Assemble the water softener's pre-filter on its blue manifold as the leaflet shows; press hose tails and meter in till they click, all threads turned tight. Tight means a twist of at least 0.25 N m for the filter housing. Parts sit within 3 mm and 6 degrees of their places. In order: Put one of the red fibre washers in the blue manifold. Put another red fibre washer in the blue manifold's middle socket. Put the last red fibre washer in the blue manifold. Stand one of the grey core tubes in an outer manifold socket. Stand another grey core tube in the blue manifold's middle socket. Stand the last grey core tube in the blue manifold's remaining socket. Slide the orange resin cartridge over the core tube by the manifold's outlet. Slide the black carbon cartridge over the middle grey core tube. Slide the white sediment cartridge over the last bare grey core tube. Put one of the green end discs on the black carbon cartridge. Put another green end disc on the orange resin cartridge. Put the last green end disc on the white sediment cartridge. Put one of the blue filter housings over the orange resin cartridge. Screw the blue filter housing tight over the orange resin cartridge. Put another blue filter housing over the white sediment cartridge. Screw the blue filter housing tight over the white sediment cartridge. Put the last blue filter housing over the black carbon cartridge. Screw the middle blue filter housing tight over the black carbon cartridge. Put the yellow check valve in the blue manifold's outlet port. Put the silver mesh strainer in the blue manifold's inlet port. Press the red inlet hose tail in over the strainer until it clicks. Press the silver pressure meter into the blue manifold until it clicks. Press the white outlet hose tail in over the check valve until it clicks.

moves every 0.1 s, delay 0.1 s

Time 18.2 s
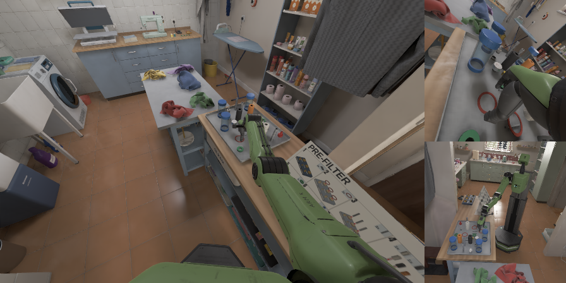C548 R541654404500600500501500600044t515506625i515587625m506544574r490540566e542596307 E504548

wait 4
R500508500
R501515500
R501517500
R500515500
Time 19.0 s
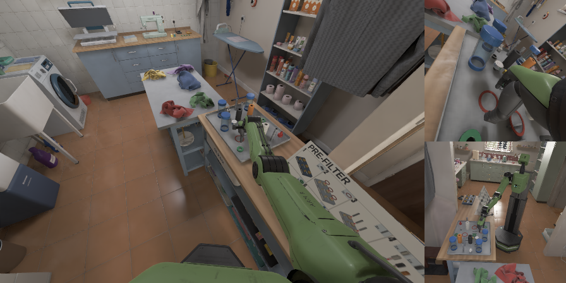C548 R541658404500600500501500600044t515506625i515587625m506544574r490540566e542594308 E504548

R499509500
hold
R500502499
hold
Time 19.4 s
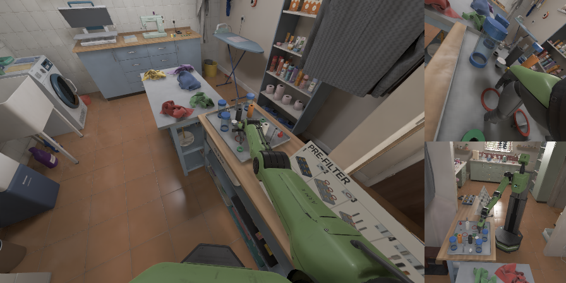C548 R541661404500600500501500600044t515506625i515587625m506544574r490540566e542592310 E504548

hold
Rt501503500i500496500
Rt500511500i500488500
hold
Rt500510500i500488500
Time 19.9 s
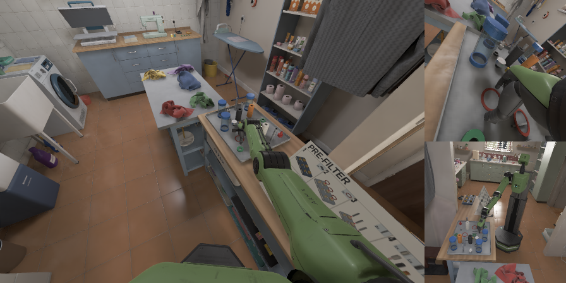C548 R541660404500600500501500600037t515510625i515581625m506544574r490540566e542592309 E504548

Rt500499500i500495500
Rt501501500m500500499r500500499
Rt501507499i501491499m500500497r500500497
Rt501507499i501492499
Rt500508499i501491499m500500497r500500497
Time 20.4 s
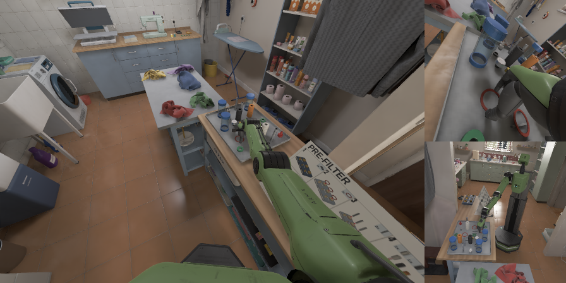C548 R541660404500600500501500600032t515513625i515576626m506544573r490540565e542592309 E504548

Rt500508499i501491499m500500497r500500497
Rt500508499i501490498m500500497
Rm500500497r500500497 E498500
Rm500500497 E483500
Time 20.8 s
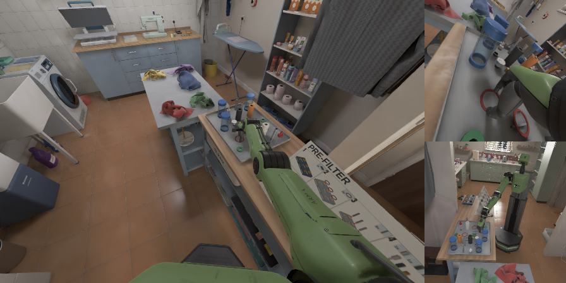C548 R541660404500600500501500600026t515518624i515573625m506544569r490540561e542592309 E504548

Rm500500497r500501497 E454500
Rm500500497 E419500
E388500
Rm500501498r500501498 E369500
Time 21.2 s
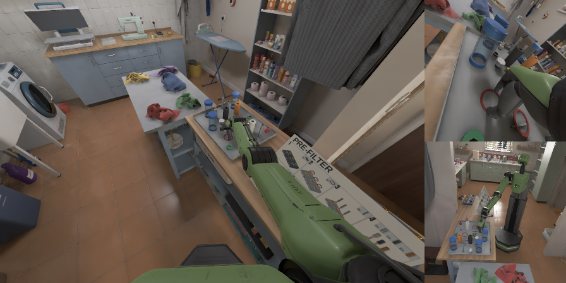C548 R515660409500600500486500599026t515518624i515573625m506544565r490541558e530592315 E495548

E364500
E376500
E402500
E438500
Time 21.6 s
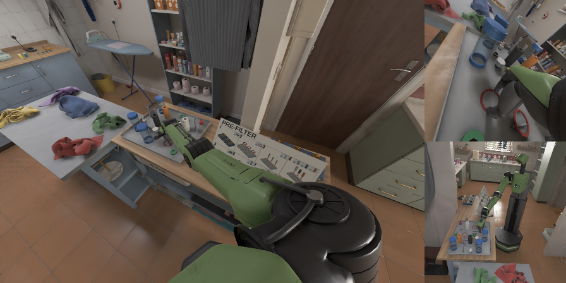C548 R419660391500600500436500577026t515518624i515573625m506545563r490542556e482592320 E464548

hold
hold
hold
hold
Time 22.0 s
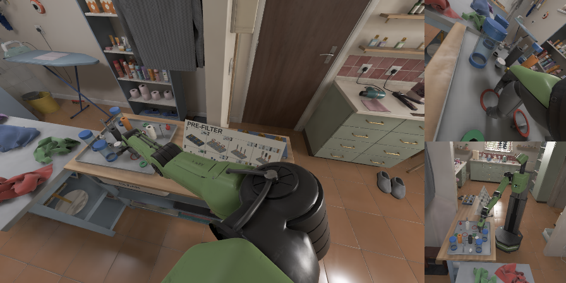C548 R388660371500600500421500562026t515518624i515573625m506545563r490542556e463592315 E452548

hold
hold
R502492500
R504481501499501499500
R510469507498503498500
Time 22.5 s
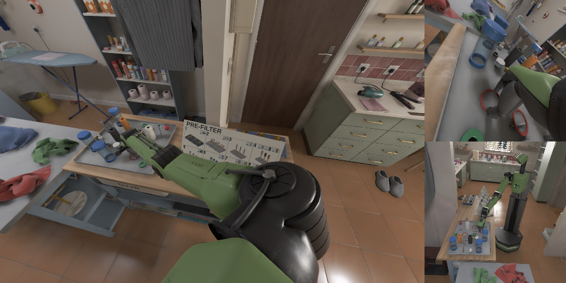C548 R388658371500600500421500561026t515517624i515573625m506545563r490542556e464593314 E451548

R517463511496506497500
R523458514496507497500
R525456515497508497500
R527455515498508497500
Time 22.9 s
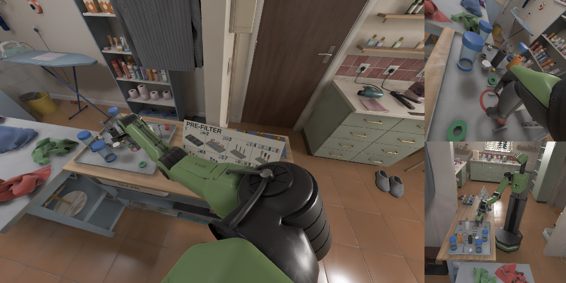C548 R395642375504600495427506568027t515517624i515572625m506545563r490542556e468597315 E451548

R527454515499507498500
R527454515500507498500
R528454515501507499500
R528454515502507500500
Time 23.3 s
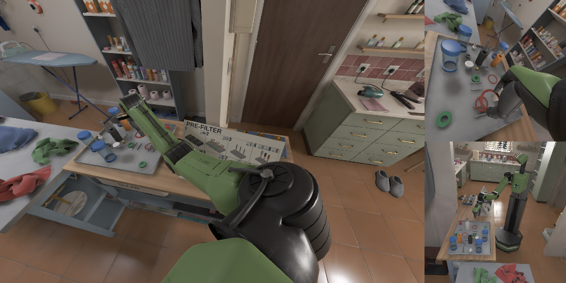C548 R408620382505600495436508576027t515517624i515572625m506545563r490542556e473596321 E451548

R529454514503507501500
R529454514504507501500
R529455513505507501500
R530455514505506502500
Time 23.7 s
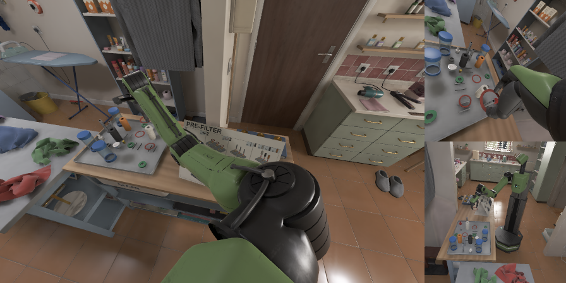C548 R420601388503600500444502583027t515517624i515572625m506545563r490542556e477593327 E451548

R530455514506507502500
R531456513507507503500
R531456513508507503500
R532457513508507503500
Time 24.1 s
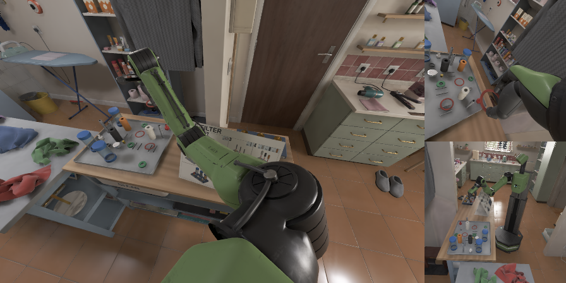C548 R431584393500600509452492587027t515517624i515572625m506545563r490542556e481590332 E451548

R532457513508507503500
R533458513509507503500
R534458512510507504500
R535459512510507504500
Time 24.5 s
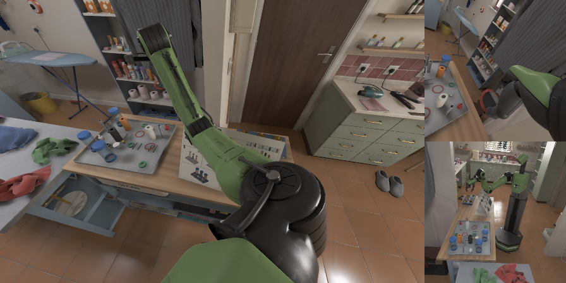C548 R445566399496598522462479590027t515517624i515572625m506545563r490542556e487584338 E451548

R536460512510508504500
R537461511510508504500
R537462511511508504500
R539463510511508504500
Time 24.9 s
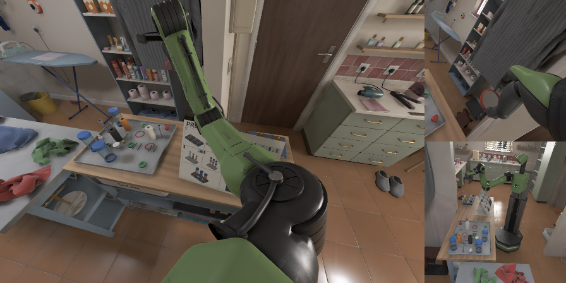C548 R462547405493592539475461589027t515517624i515572625m506545563r490542556e498577345 E451548

R540464509512509505500
R542466508512510505500
R543469508512510504500
R545472507512511504500
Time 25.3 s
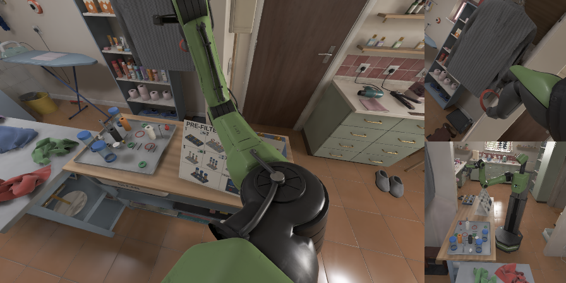C548 R477534409493585553489447584027t515517624i515572625m506545563r490542556e506573348 E451548

R547476505512511504500
R548482503513512504500
R547489502513513504500
R541499500512512503500
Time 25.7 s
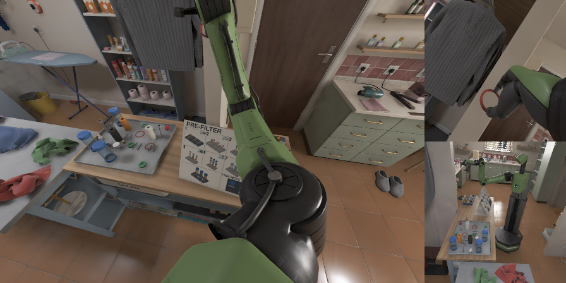C548 R497524412499573568506432573027t515517624i515572625m506545563r490542556e523571350 E451548

R534507499511510501500
R522516499510507499500
R510523500508504498500
R497532501506499497500
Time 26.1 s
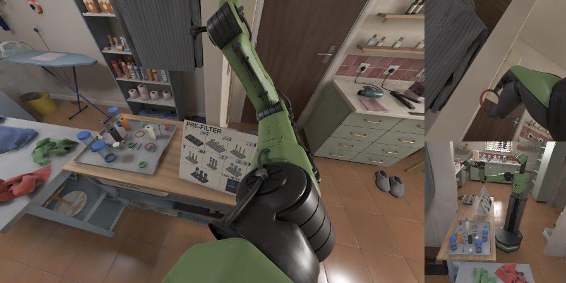C548 R509529412508560579515420559027t515517624i515572625m506545563r490542556e553571344 E451548

R489537502505495496500
R489526502502495497500
R494510501
hold
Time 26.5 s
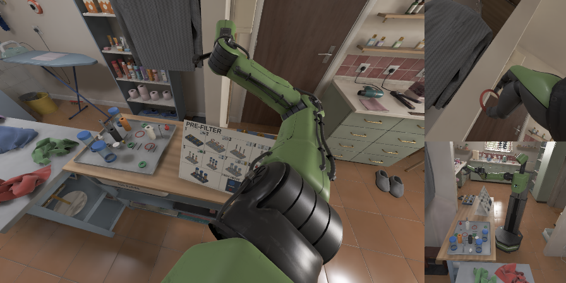C548 R506539413507556583509417556027t515517624i515572625m506545563r490542556e565566339 E451548

R498501500
hold
hold
hold
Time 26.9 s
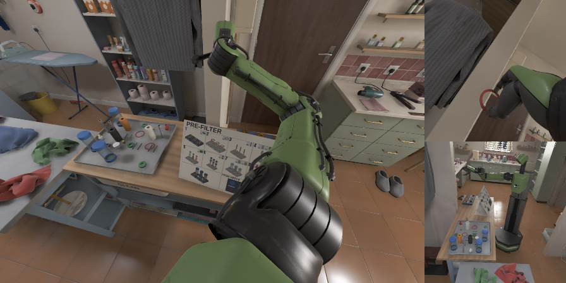C548 R506539413506556582509418556027t515517624i515572625m506545563r490542556e564567339 E451548

hold
R489520503500494498500
R480540505499489495500
R476548505497485494500
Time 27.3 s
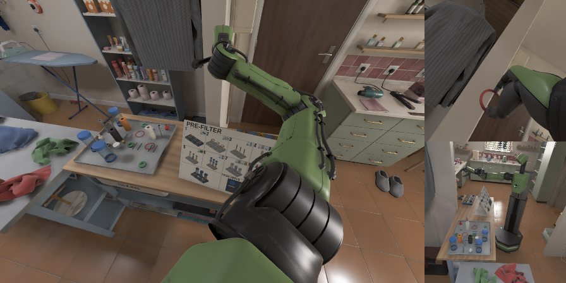C548 R503545414503556583504417556027t515517624i515572625m506545563r490542556e566566339 E451548

R475548505495484494500
R477545505494484495500e507470497
R480541504494485496500e505476498
R482538503493485496500e501492499
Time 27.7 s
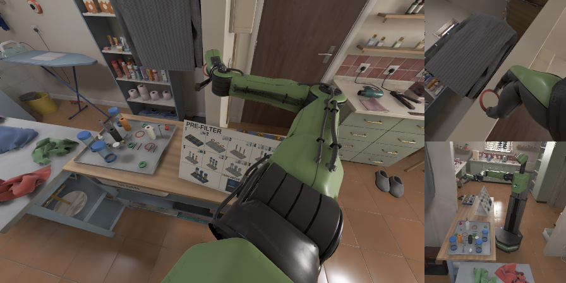C548 R493565416489562577482422560026t515517624i515572625m506545563r490542556e572554336 E451548

R483541503492484496500e501502501
R486539505493483495500e500498499
R489539504492483496500e500495500
R492536502492483496500
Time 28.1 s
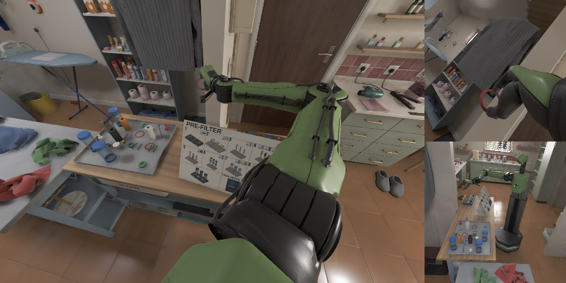C548 R486582417476571566463431562026t515517624i515572625m506545563r490542556e572554336 E451548

R496534500492483495500
R500534500492483496500
R505532500492483496500
R510532499492483496500
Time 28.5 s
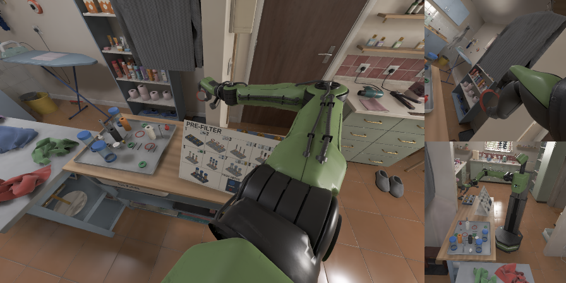C548 R486595417467579552446439558026t515517624i515572625m506545563r490542556e572553336 E451548

R515531498492483497500
R522530497492483497500
R529529495492484497500
R536527494492485496500
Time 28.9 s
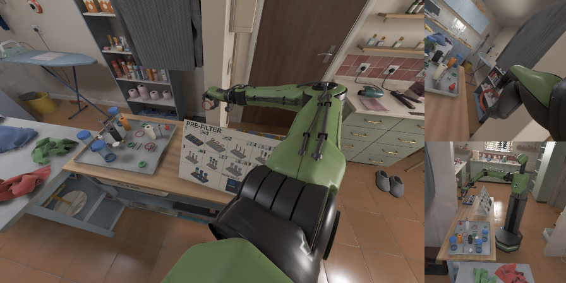C548 R495610415460586532428449548026t515517624i515572625m506545563r490542556e573554336 E451548

R542527492492487496500
R546524492492489496500
R548522491492492496500
R549519491492494495500
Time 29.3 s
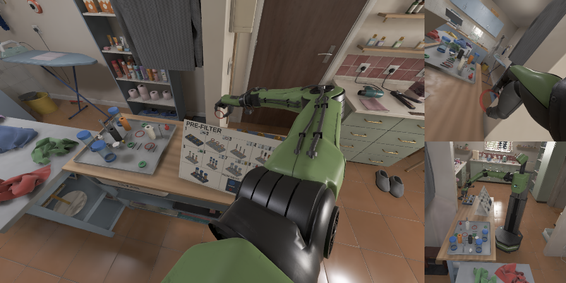C548 R514621411461591515419458541026t515517624i515572625m506545563r490542556e573556335 E451548

R550518491493496495500
R550516491493498494500
R551515490493500494500
R551513490494501493500
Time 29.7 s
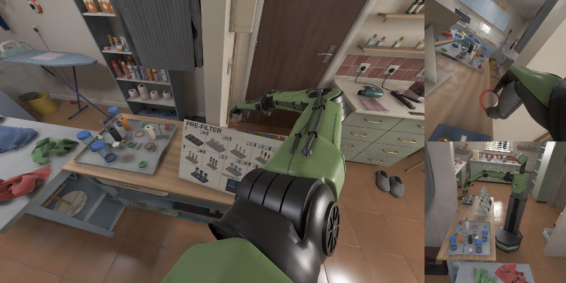C548 R533627408467594505415467541026t515517624i515572625m506545563r490542556e574558334 E451548

R551512490495502493500
R551512491495504493500
R551512490496505492500
R551511490497506491500
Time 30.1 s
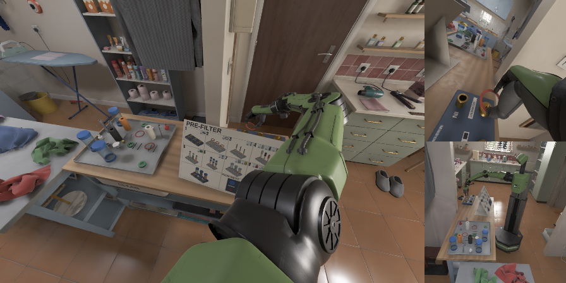C548 R558633403477597499414480548026t515517624i515572625m506545563r490542556e576560332 E451548

R551511490497507491500
R551512490498509491500
R551512489499509491500
R549512489500509491500
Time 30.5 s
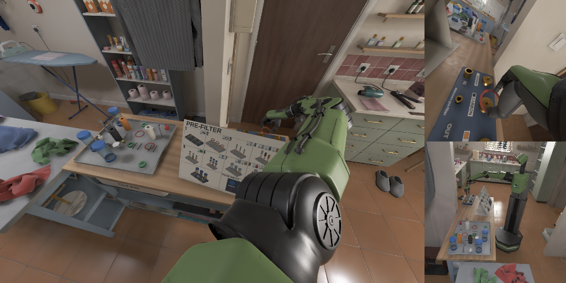C548 R578638399488599498418491557026t515517624i515572625m506545563r490542556e578562330 E451548

R544512490501509491500
R533513492501509492500
R520513495500508495500
R509510497500506498500
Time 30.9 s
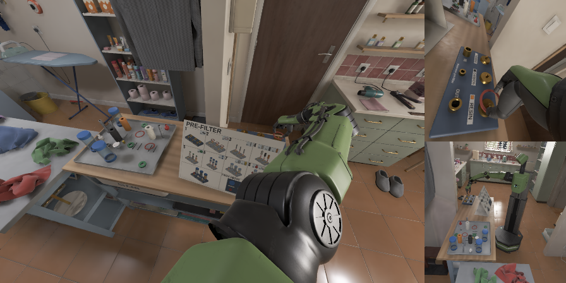C548 R595645395499600500427500568026t515517624i515572625m506545563r490542556e582566326 E451548

R503506500500503499500
R501501501
hold
hold
hold
